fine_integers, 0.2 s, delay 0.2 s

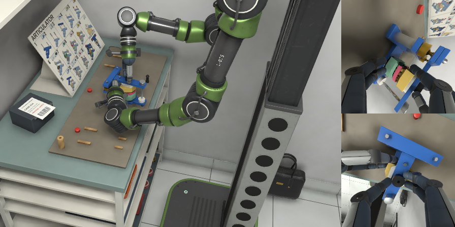R 455 -85 994, 1 -1 -100, 38 -92 1, 25, tips 0 -22 145, 12 19 147, -12 20 147. L 474 -42 929, 13 -81 -58, 43 -48 77, 50, tips 0 35 145, 12 -33 146, -12 -33 146. Base. Camera 102 1089 1947, 10 -72 -68, -97 -21 8
45532,-8525,99417,30714,6139,132,2491,0,-2234,14498,1152,1924,14653,-1151,2010,14675,47448,-4240,92919,21148,5520,-1103,5015,0,3465,14537,1152,-3267,14648,-1151,-3254,14614,0,0,0

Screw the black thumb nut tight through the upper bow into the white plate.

45443,-8507,99449,30093,9087,19,439,0,-1178,14166,1152,1086,14346,-1151,1158,14366,47434,-4236,92930,21152,5515,-1098,4982,0,3447,14521,1151,-3260,14672,-1152,-3189,14604,1,-2,-1
